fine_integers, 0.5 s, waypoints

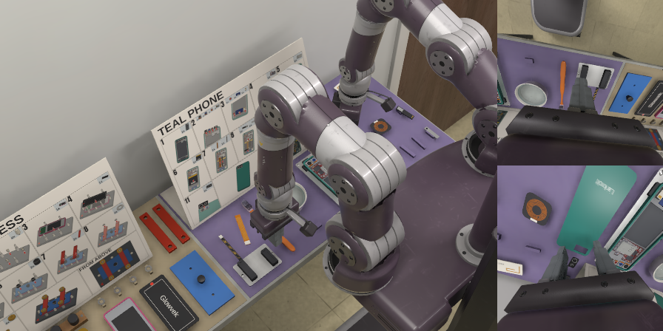R 420 -159 49, -1 2 -100, -60 80 2, 49. L 285 199 92, 0 0 -100, 1 100 0, 0. Base. Camera -296 679 1401, 48 -35 -81, -63 -77 -4
42018,-15875,4916,9905,-29787,-293,4900,28455,19895,9217,82,31379,74,0,0,0,0

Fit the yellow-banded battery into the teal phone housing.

53468,-17998,4798,20771,-23524,-165,8485,28451,19926,9204,81,31380,80,18,9,-3,0
